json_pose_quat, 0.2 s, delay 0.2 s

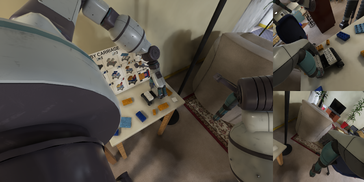R 596 73 1000, 0 0 -100, 100 0 0, 119, tips 21 -14 152, 30 130 154, 6 130 155. L 507 408 795, 2 0 -100, -2 100 0, 57, tips 20 -18 153, 30 -96 155, 6 -97 154. Base. Head 58 53. Camera 144 63 1453, 31 51 -80, 85 -52 0
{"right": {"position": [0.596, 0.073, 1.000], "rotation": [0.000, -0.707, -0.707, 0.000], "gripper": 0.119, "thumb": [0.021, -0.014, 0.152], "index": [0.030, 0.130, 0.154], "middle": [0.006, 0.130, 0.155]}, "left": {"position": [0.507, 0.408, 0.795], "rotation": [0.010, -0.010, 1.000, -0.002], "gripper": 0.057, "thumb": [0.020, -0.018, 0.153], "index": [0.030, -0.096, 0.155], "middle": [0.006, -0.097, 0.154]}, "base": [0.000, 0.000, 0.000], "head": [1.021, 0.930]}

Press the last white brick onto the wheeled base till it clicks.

{"right": {"position": [0.597, 0.073, 0.999]}, "left": {"position": [0.506, 0.408, 0.792], "rotation": [0.009, -0.009, 1.000, 0.000], "gripper": 0.060, "thumb": [0.020, -0.017, 0.153], "index": [0.030, -0.097, 0.155], "middle": [0.006, -0.098, 0.154]}}
